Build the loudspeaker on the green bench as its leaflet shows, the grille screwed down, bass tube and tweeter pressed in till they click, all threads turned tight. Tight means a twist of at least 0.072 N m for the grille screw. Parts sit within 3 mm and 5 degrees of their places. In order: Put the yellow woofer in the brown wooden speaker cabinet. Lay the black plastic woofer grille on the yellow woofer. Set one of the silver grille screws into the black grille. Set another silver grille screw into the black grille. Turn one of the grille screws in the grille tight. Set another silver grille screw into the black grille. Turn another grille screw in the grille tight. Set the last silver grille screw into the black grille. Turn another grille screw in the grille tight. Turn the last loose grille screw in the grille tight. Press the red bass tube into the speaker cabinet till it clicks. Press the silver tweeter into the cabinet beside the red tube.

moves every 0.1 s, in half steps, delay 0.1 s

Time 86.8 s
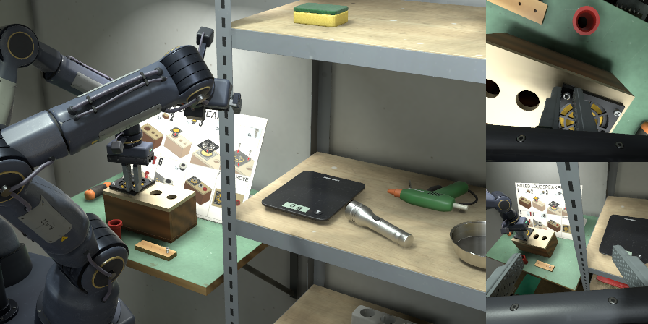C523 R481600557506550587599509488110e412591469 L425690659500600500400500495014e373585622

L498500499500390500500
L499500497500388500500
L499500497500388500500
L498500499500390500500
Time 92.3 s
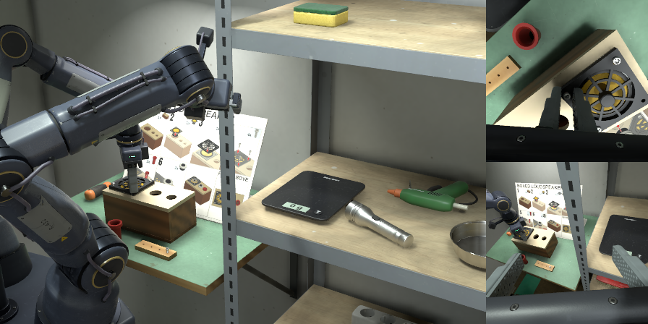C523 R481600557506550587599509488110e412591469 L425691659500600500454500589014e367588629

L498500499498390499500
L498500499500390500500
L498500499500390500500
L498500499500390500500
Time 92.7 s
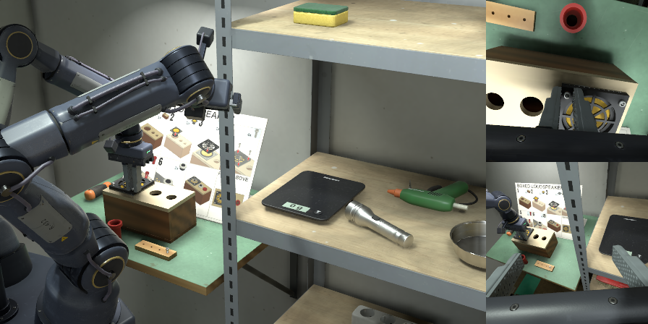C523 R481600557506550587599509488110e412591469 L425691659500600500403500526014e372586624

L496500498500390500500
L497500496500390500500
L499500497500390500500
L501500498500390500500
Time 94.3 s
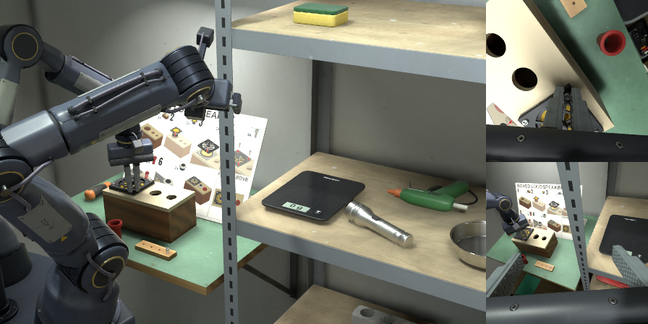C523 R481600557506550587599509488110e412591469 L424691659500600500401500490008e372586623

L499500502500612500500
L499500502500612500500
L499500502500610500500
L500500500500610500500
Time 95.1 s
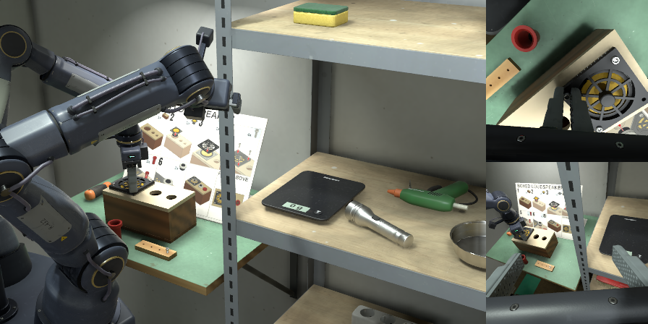C523 R481600557506550587599509488110e412591469 L424691659500600500499500600008e364590633

L500500500500610500500
L500500500501614498500
L500498500501610498500
L501498498500610500500
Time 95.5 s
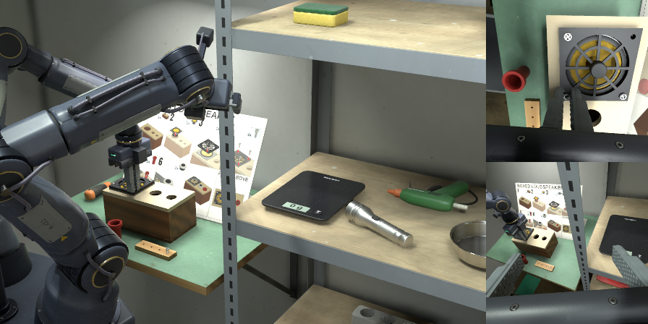C523 R481600557506550587599509488110e412591469 L424691659500600500574500568008e360592637

L501498498500612500500
L501498498501610498500
L501498498500610500500
L498498499500602500510
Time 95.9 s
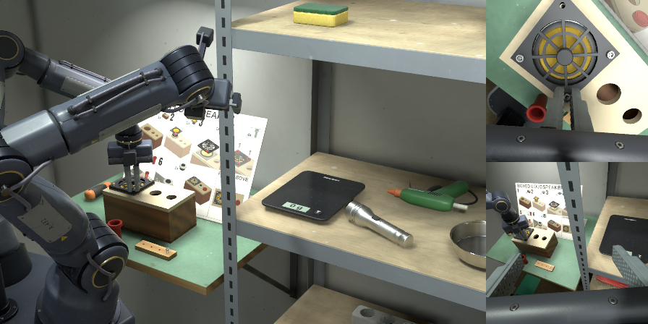C523 R481600558506550587599509488110e412591469 L425691659500600500600500491008e357596642

L498498499501560498506
L498498499500510500500
L499500497498456499500
L499500497498416499500
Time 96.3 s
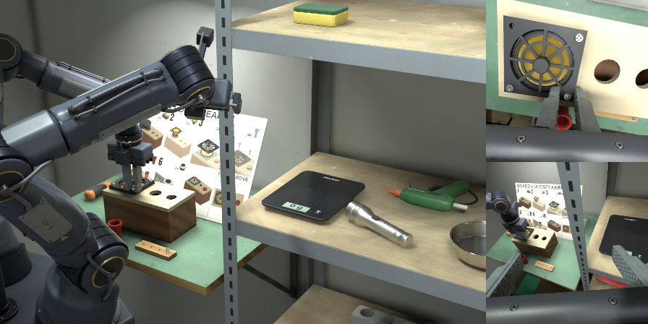C523 R481600557506550587599509488110e412591469 L425690659500600500592500461018e357597642

L498498499500396500500
L498500499500390500500
L498500499500390500500
L499500497500388500500
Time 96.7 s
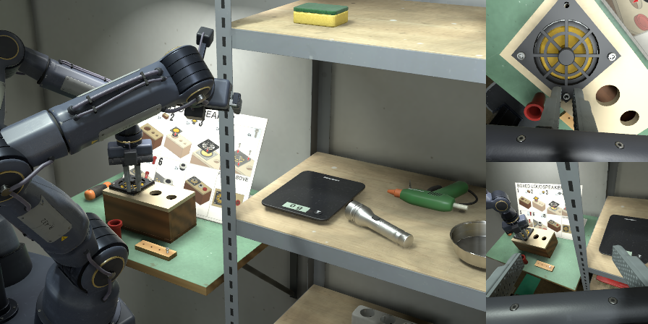C523 R481600557506550587599509488110e412591469 L425691659500600500593500536014e360593638

L499500497500388500500
L499500497500390500500
L498500499500388500500
L499500497498390499500e513492486
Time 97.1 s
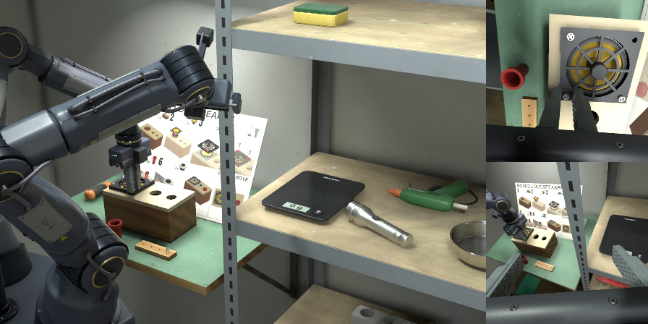C523 R481600557506550587599509488110e412591469 L425691659500600500536500593013e363590633

L499500497498388499500
L498500499500390500500
L498500499499388502500
L498500499497390501500
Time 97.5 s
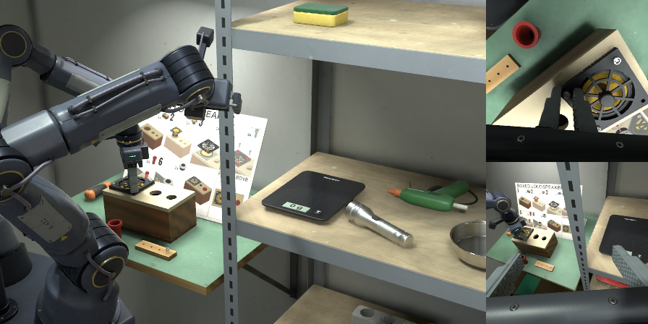C523 R481600557506550587599509488110e412591469 L425691659500600500454500589014e367588629

L498500499500390500500
L496500498500388500500
L497500496500392500500
L499500497500390500500
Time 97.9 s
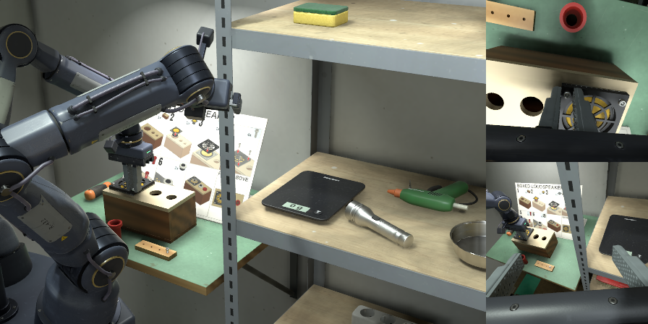C523 R481600557506550587599509488110e412591469 L425691659500600500403500526014e371586624

L499500497500390500500
L498500499498388499500
L498500499498388499500
L498500499500388500500
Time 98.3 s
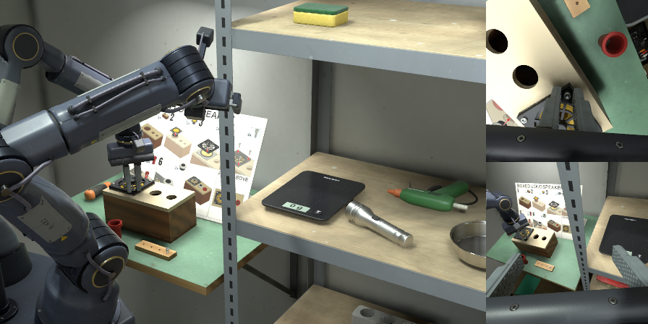C523 R481600557506550587599509488110e412591469 L425690659500600499416500446014e376585619

L498500499500390500500
L498500499500398500486
L498500499500438500500
hold
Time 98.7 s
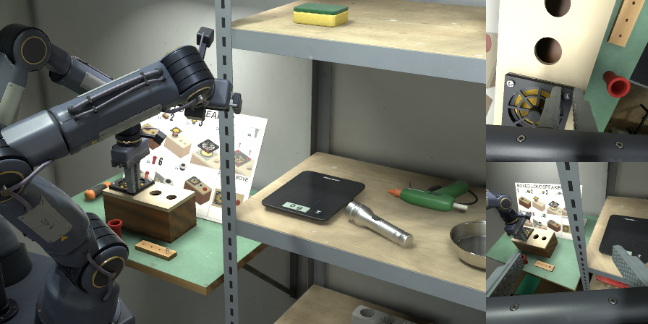C523 R481600557506550587599509488110e412591469 L425690659501600500476500403012e381584614

L497500501500500500500
hold
hold
hold
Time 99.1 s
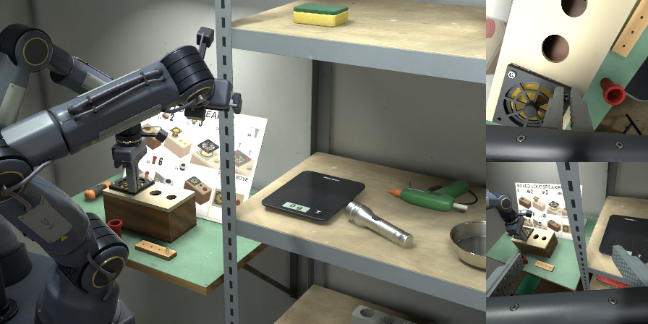C523 R481600557506550587599509488110e412591469 L425690659500600499478499402008e381584614

hold
L497500501502544501500
L497500501502588501500
L497500501500604500500
L497500501500606500500
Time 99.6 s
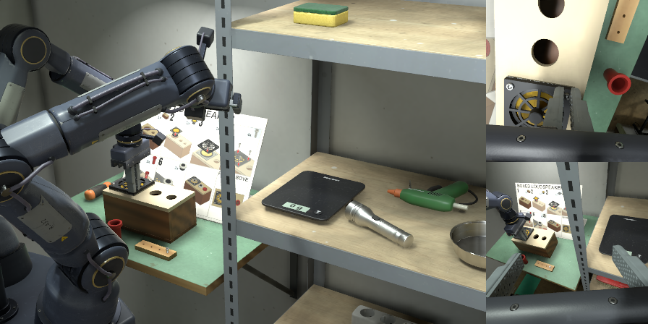C523 R481600557506550587599509488110e412591469 L425690659500600500440500420008e378585618

L497500501501610498500
L497500501501612498500
L499500502500610500500
L499500502500612500500
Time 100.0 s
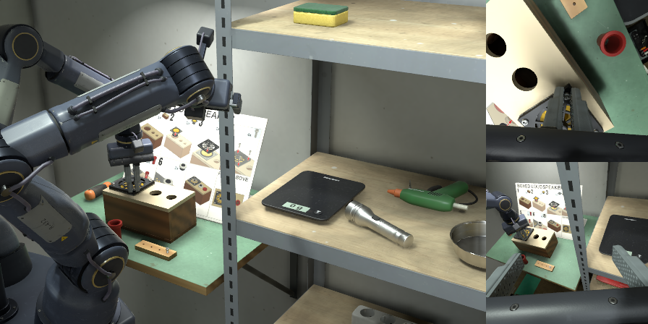C523 R481600557506550587599509488110e412591469 L424691658500600500400500500008e373585623

L499500502501610498500
L499500502501612498500
L499500502500614500500
L502500501500612500500
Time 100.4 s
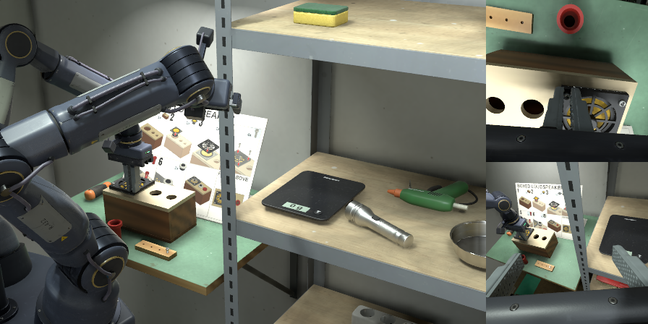C523 R481600557506550587599509488110e412591469 L424691659500600500425500566008e368587628

L502500501501610498500
L502500501499612497500
L502500501500612500500
L500500500501612498500
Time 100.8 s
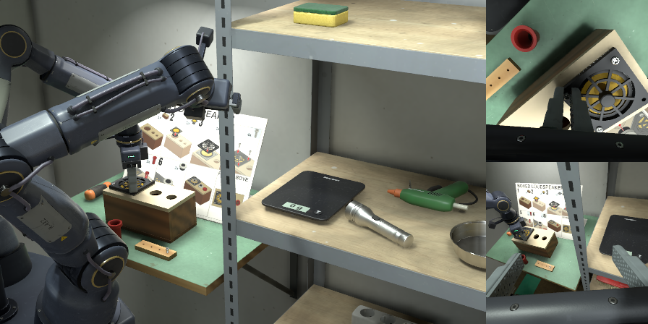C523 R481600557506550587599509488110e412591469 L424691659500600500498500600008e364589633

L501500498501612498500
L501498498500612500500
L501498498500610500500
L501498498500612500500e481520526
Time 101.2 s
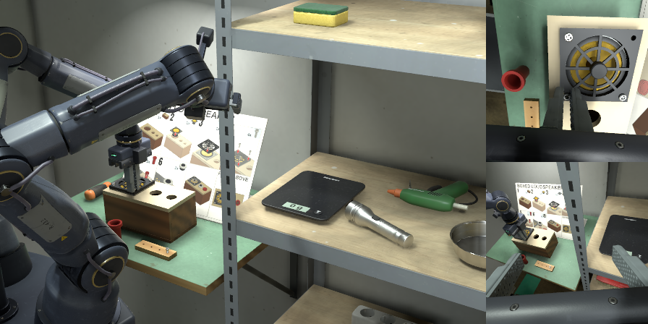C523 R481600558506550587599509488110e412591469 L424691659500600500573500568008e361592637

L501498498500612500500
L499498497498610499500
L499498497498612499500
L499498497501602498510
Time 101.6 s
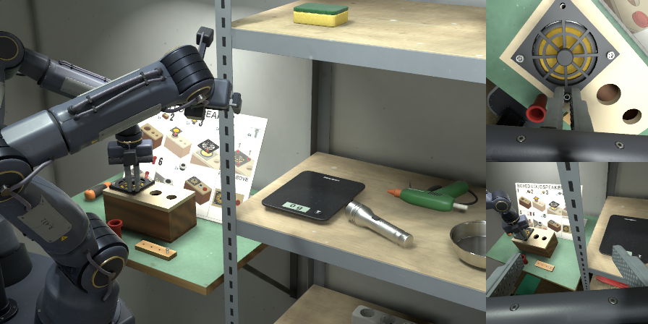C523 R481600558506550587599509488110e412591469 L425691659500600500600500491008e357597642

L499498497501562498506
L499498497500508500500
L499498497498456499500
L498500499500416500500
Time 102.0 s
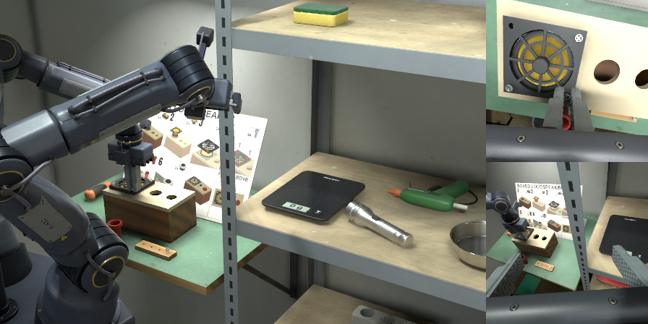C523 R481600558506550587599509488110e412591469 L425691659500600500592500461014e356597643

L498500499500396500500
L497498496500392500500
L497500496500388500500
L498500499500386500500
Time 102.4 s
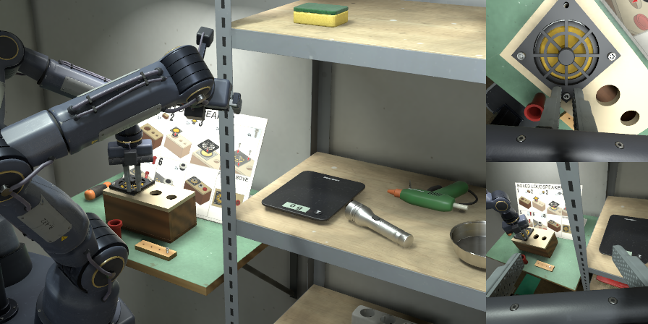C523 R481600557506550587599509488110e412591469 L425691659500600500589500546013e359593638

L500500500498388499500
L498500499500390500500
L499500497500390500500
L500500496500388500500
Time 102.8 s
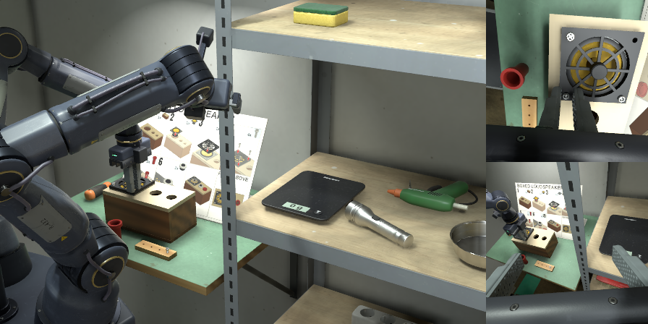C523 R481600558506550587599509488110e412591469 L424691659500600500535500594014e363590634

L499500497498392499500
L498500499498388499500
L498500499500390500500
L498500499500388500500
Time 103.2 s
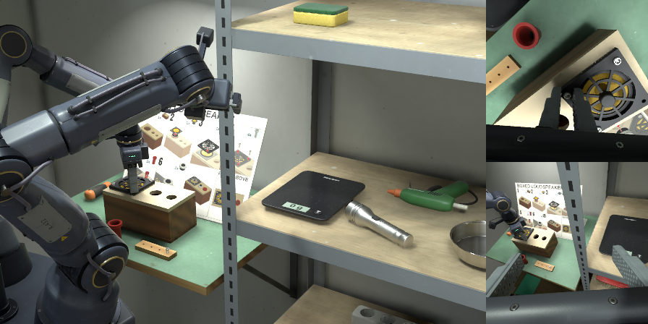C523 R481600557506550587599509488110e412591469 L425691659500600500455500589014e367588629

L498500499500388500500
L498500499498388499500
L499500497498388499500
L499500497500390500500
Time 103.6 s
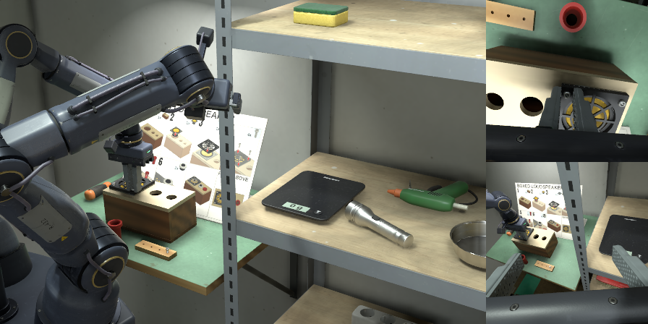C523 R481600557506550587599509488110e412591469 L425690659500600500403500526014e371586624

L497500496499390502500
L496500498500388500500
L498500499500390500500
L500500500500388500500
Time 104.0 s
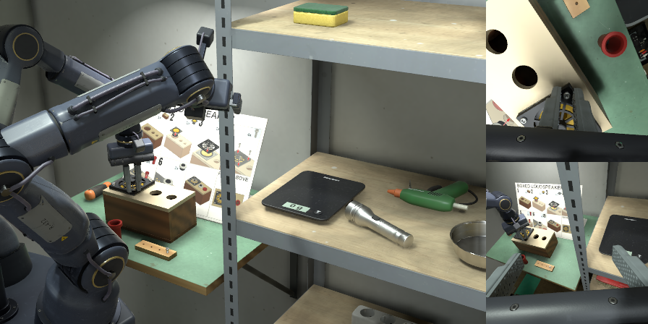C523 R481600557506550587599509488110e412591469 L424690659500600500416500446014e376585619

L500500500500388500500e521500479
L498500499500398500486
L496500498500440500500
L496500498500492500500
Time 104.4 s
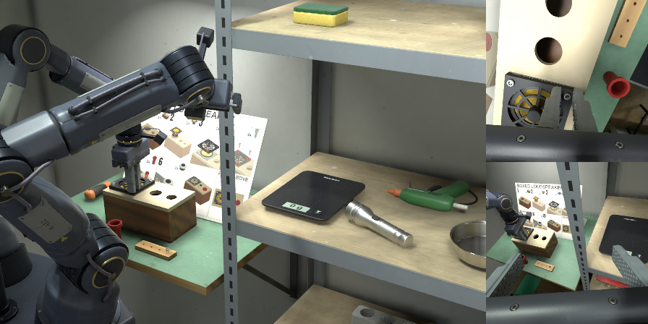C523 R481600557506550587599509488110e412591469 L425690659500600500477500403014e381585615

L497500501500544500500
L497500501500584500500
L497500501500604500500
L497500501500608500500
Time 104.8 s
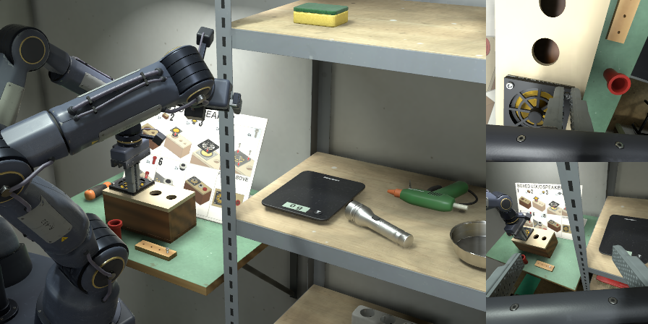C523 R481600557506550587599509488110e412591469 L425690659500600500441500420007e377585618

L499500502501610498500
L499500502501610498500
L499500502500612500500
L499500502500614500500
